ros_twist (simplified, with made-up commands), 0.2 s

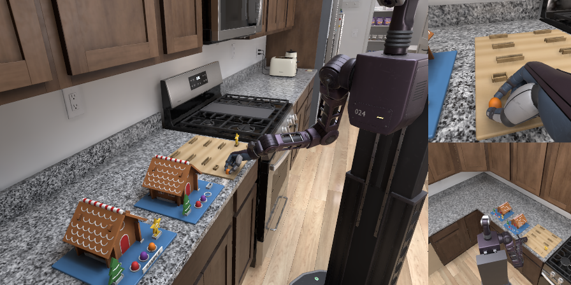R 334 -427 940, 67 0 -74, 0 -100 1, 6, tips 13 26 104, 13 52 105, 6 37 60, -8 34 53, -18 33 48. Base. Camera 995 409 1544, -53 -75 -41, -81 58 -1

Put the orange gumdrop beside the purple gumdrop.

twist: {linear: {x: -0.001, y: 0.000, z: 0.051}, angular: {x: 0.00, y: 0.00, z: 0.00}}
gripper: {position: 0.000}
thumb: {thumb_x: 0.000, thumb_y: 0.000, thumb_z: 0.000}
index: {index_x: 0.001, index_y: -0.007, index_z: -0.001}
middle: {middle_x: 0.000, middle_y: 0.001, middle_z: -0.012}
ring: {ring_x: 0.000, ring_y: 0.000, ring_z: -0.006}
little: {little_x: 0.003, little_y: 0.000, little_z: -0.007}
cmd_vel: {linear: {x: 0.000, y: 0.000}, angular: {z: 0.00}}
